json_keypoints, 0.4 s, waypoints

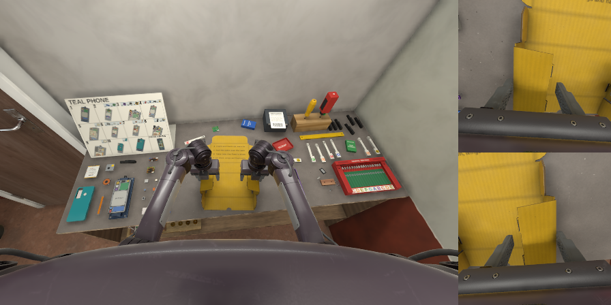R 460 -95 878, 0 6 -100, -1 -100 -6, 70. L 461 89 879, -1 -6 -100, 0 -100 6, 70. Base. Head 0 57. Camera 123 1 1612, 54 0 -84, 0 -100 0
{"right": {"points": [459.9, -102.4, 997.7, 460.1, -50.0, 880.7, 459.5, -140.1, 875.2]}, "left": {"points": [461.9, 96.1, 998.7, 460.9, 44.1, 881.6, 461.3, 133.9, 876.3]}, "base": [0.0, 0.0, 0.000], "head": [0.000, 1.000]}

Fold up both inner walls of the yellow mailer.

{"right": {"points": [460.3, -119.7, 993.8, 460.2, -66.4, 877.3, 459.7, -156.1, 871.0]}, "left": {"points": [462.2, 116.7, 993.0, 461.0, 63.6, 876.5, 461.8, 153.0, 870.2]}, "base": [-0.1, 0.0, 0.000], "head": [0.002, 1.000]}
